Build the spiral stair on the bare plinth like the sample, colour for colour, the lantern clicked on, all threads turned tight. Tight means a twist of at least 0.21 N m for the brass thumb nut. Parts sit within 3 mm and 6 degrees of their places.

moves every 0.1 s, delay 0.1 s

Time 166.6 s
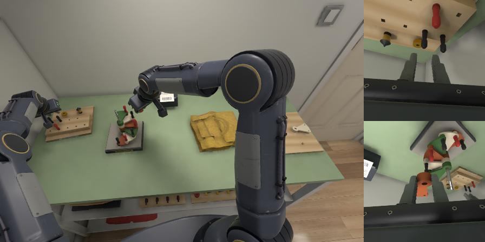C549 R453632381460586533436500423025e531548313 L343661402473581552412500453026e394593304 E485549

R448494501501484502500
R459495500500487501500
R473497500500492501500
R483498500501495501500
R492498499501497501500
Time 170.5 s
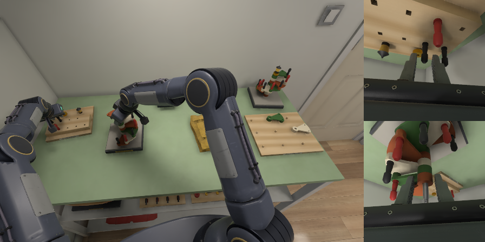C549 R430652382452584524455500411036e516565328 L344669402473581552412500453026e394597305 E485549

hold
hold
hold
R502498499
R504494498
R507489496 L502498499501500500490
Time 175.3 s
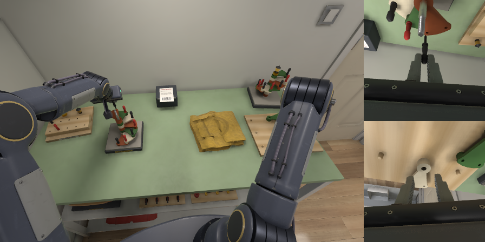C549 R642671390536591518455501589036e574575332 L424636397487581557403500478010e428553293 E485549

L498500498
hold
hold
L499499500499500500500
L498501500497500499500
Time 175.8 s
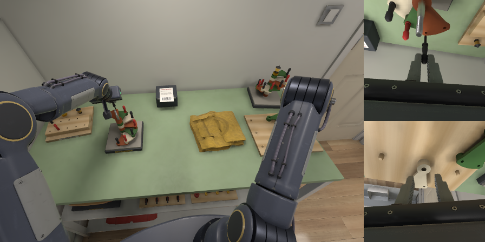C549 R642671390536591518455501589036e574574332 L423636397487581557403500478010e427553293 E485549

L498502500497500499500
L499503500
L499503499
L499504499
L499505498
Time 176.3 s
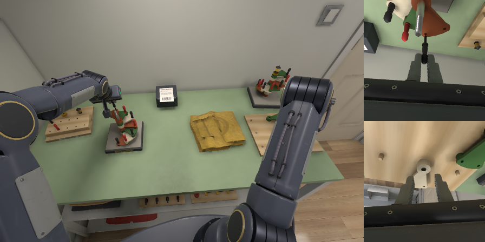C549 R642671390536591518455501589036e574574332 L423637397487583555403500478010e427555294 E485549

L500506498
L500505498
L500505499500500500500
L500505499
L499505499
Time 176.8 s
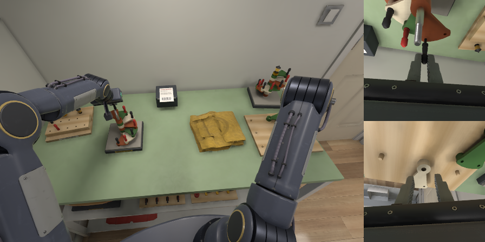C549 R642671390536591518455501589036e574574332 L423641397487583555403500478010e427555295 E485549

L499505498
L500505498
L500505499
L500503499
hold
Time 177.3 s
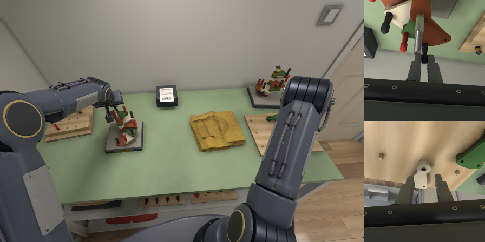C549 R642671390536591518455501589036e574574332 L423643397487583555403500478010e427556296 E485549

hold
R499503499 L500500499500500500516
R499508499
R500515499501499500500
R500518499
R500516498500500500500
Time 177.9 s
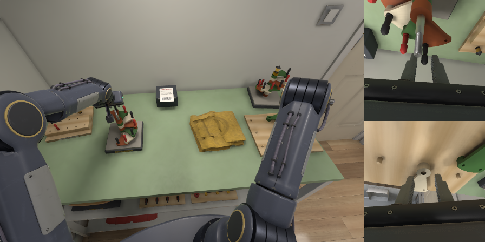C549 R642674390536591518455500589036e575576333 L423644397487583555403500478026e428557296 E485549

R499511499500500500481
R499505499
hold
hold
hold
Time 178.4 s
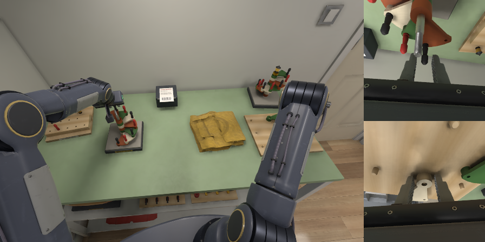C549 R642680390536591519454500589036e576579334 L423644397487583555403500478026e428556296 E485549

hold
L499498498
L500495496
R499497499 L500490492
R499493499 L495486488
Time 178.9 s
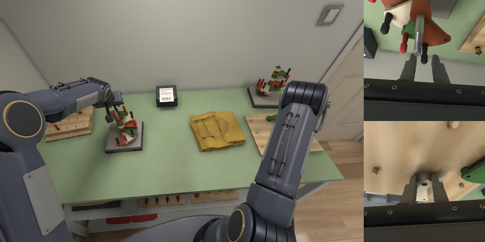C549 R642680390536591519454500589025e576579334 L423643397487583555403500477026e428556296 E485549

R499486499 L485485486
R497475499 L467497488
R492467499500497500500 L449510493
R474464499500490500500 L439518495501500500500
R456466499500483500500 L436519496
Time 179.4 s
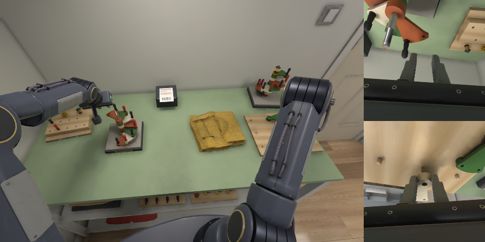C549 R640671390536591519453500588025e574573332 L411641392487583555403500477026e420554291 E485549

R444467498499479501500 L437519495
R442467498498478502500 L438519495501500500500
R440466498498478502500 L438519496
R441467498497478503500 L439518496502500500500
R440468498496477503500 L439519496
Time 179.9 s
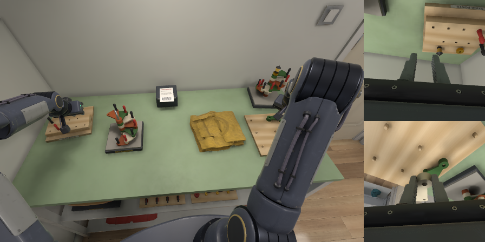C549 R614654390526592529425500567025e566554318 L379651390487582556403500478026e401565290 E485549

R440469497495477503500 L441518495
R437475497494476503500 L449515496
R435481496493475503500 L459512497
R435488496493475503500 L473507498501500501500
R435493496493475502500 L483504498
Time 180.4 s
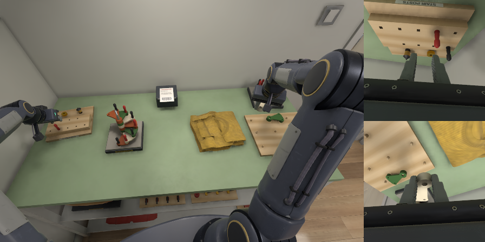C549 R582640389509596528404500529025e562545306 L352660389487581557403500478026e386581289 E485549

R434495496494474501500 L493501499
R432495496494473500500
R435495496496474500500
R433495496497474500500
R435495496499475500500 L500499499
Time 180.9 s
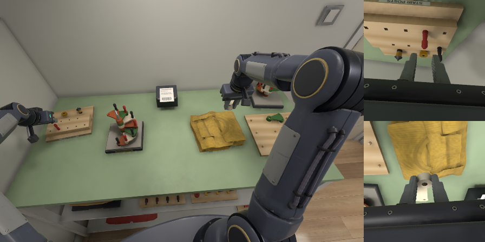C549 R547637387497598518401500483025e557544306 L347661389487581557403500478026e384584288 E485549

R433495497501474501500
R433495498503474502500
R434495497503474503500
R434494497504474504500
R433494497505474505500
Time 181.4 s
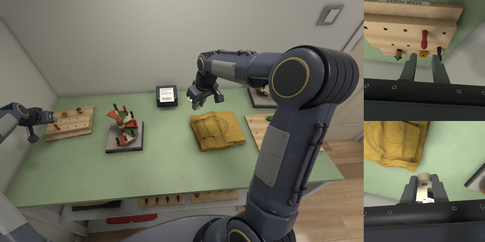C549 R513635386488598516420500441025e550545311 L347661389487581557403500478026e384584288 E485549

R433494497505474506500
R433494497505474506500
R434494497504475507500
R432494496503474507500
R434494495502474506500
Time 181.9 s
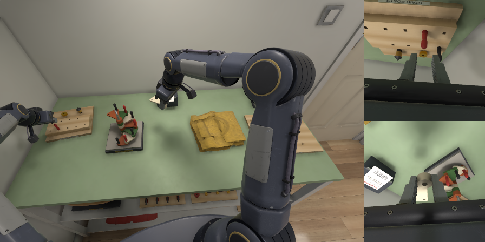C549 R477632385471595514455500411025e541550318 L347661389487581557403500478026e384584288 E485549

R435495495502475506500
R436495495501475505500
R440495495500476503500
R450495495500480502500
R462496496500485501500
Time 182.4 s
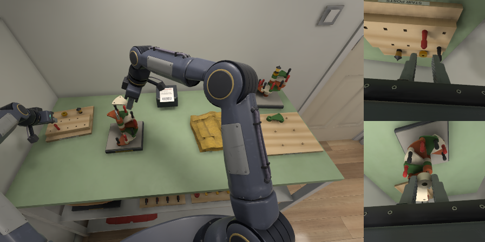C549 R443630383460592500500500400025e524564330 L347661389487581557403500478026e384584288 E485549

R474496497501490501500
R483498498501493501500
R493498499
R499499500500499500500
hold
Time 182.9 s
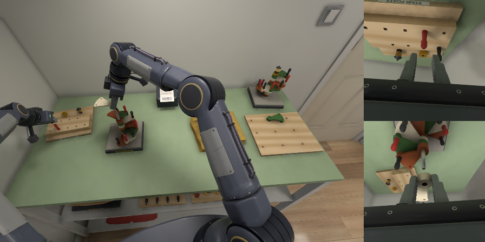C549 R430629382460591493518500402025e512573332 L347661389487581557403500478026e385583288 E485549

hold
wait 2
R502499499 L502498500
R503500499 L503498500
hold
R503499499 L502498499
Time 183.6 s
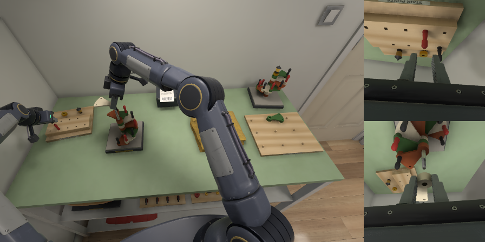C549 R430629382460591493518500402025e512574332 L347661389487581557403500478026e385583288 E485549

hold
hold
R501503499
R501507499
R502512500500501500500
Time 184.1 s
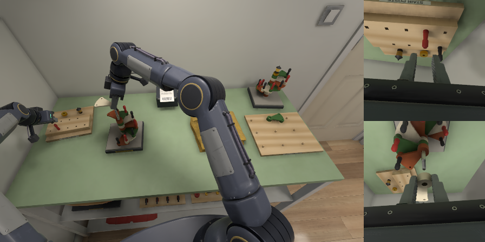C549 R430629382460591493518500402025e512573332 L348661389487581557403500478026e385583288 E485549

R502514500
R502516499500501500500
R502516499
R502517499
R501518499
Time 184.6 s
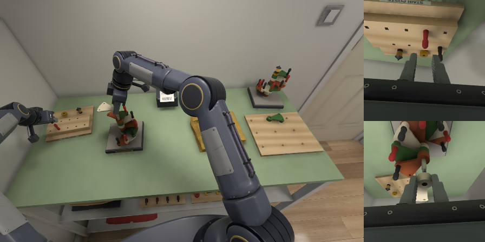C549 R431637382460591493516500401025e513575334 L348661389487581557403500478026e385583288 E485549

R501519499
R502519499
R501516499
R501511500
hold
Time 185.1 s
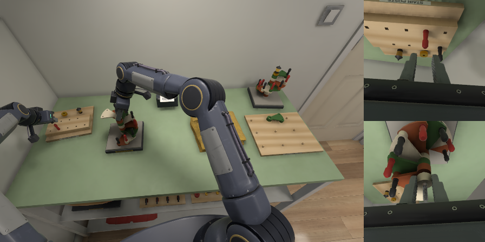C549 R431647382460591493516500401025e513577335 L348661389487581557403500478026e385583288 E485549

R501501499
hold
hold
R501499499500500500511 L501502499
L501506499
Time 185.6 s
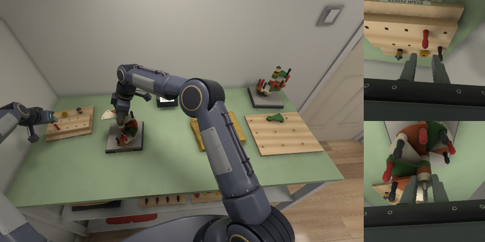C549 R431648382460591493516500401025e513578336 L348661389487581557403500478026e385583288 E485549

L501513499
L501516500
L501515500
L501509499500500500481
L501504499
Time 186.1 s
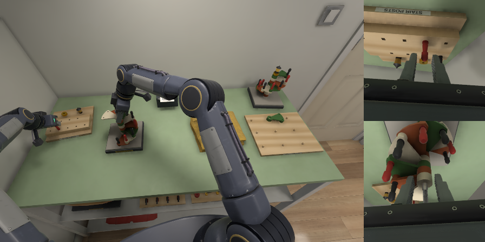C549 R431648382460592493516500401036e513578335 L348668389487581557403500478026e384587290 E485549

hold
hold
hold
hold
R502498500
R504494500
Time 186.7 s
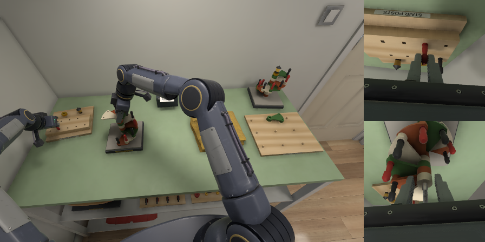C549 R431648382460591493516500401036e513578336 L348669389487581557403500478011e384588290 E485549

R506488500 L501497499500500500490
R511477500 L501492499
R518470502500502500500 L501486499
R533477506500512500500 L502476499
R548491509500523499500 L505468499
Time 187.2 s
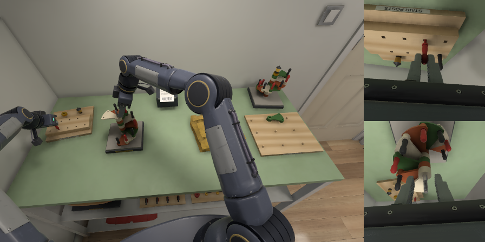C549 R436639383460591494514500401036e516573334 L347666389487581557403500478010e384586289 E485549

R561503511500532498500 L519464500e508478494
R564509511499536497500 L536466500e515471495
R567512512498538495500 L551469501
R567513512497537493500 L559473501
R567513511496538493500 L563475502
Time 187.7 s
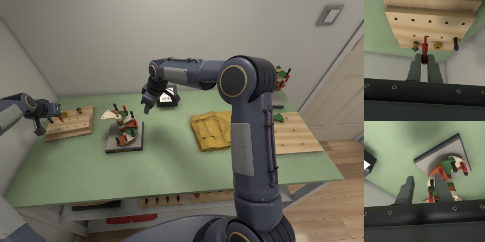C549 R467642389468594515456499410036e533558326 L363649389487581557403500478010e390573286 E485549

R566512510495537493500 L562476501
R566512509494537494500 L562476501
R566512508494537495500 L562476501
R566512508495538497500 L562477501
R565512508496537498500 L559477501
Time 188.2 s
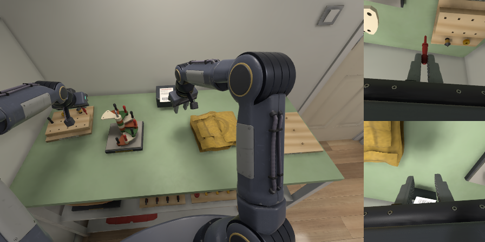C549 R501648394490598519410499457036e536553321 L395637390487581557403500478010e408556286 E485549

R566513509497538499500 L553480501
R566512509498538499500 L544485501
R564512509501537499500 L527496500
R564512509503537499500 L513504499
R564512509504537498500 L503506499
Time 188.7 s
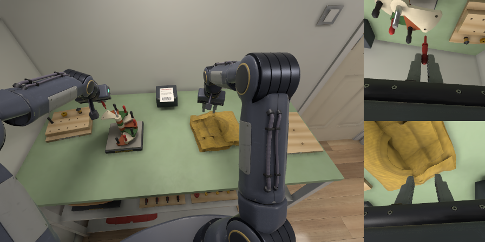C549 R535655399504598518403500524036e539554323 L416631391487581557403500478010e421550286 E485549

R565511509505538497500 L501502499
R565511509506537495500
R566511508506537494500
R565511508506537494500
R567511507505538493500
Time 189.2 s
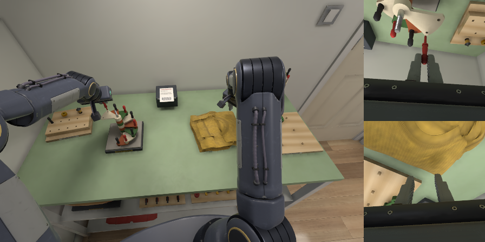C549 R569661404524596518439500579036e540560329 L417632391487581557403500478010e422550286 E485549

R567511506503538493500
R565511505502537493500
R560511505501535495500
R555510504501533497500
R545508503501527498500
